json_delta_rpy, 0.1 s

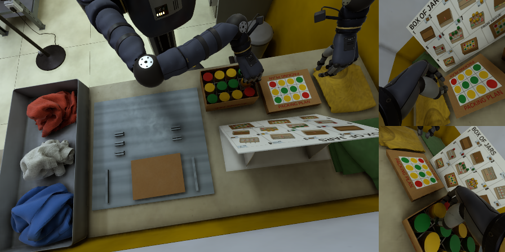R 488 170 90, 3 1 -100, 98 22 3, 25, tips 15 19 124, 14 71 125, 6 45 62, -10 43 56, -22 41 51. L 614 378 153, 0 0 -100, -94 33 0, 4, tips 15 -33 124, 16 -60 125, 6 -44 74, -10 -40 66, -21 -39 59. Base. Camera 729 -193 733, -27 8 -96, 47 88 -6

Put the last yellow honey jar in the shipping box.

{"right": {"position": {"x": 0.2, "y": 0.1, "z": -5.7}, "grip": 0.10}}
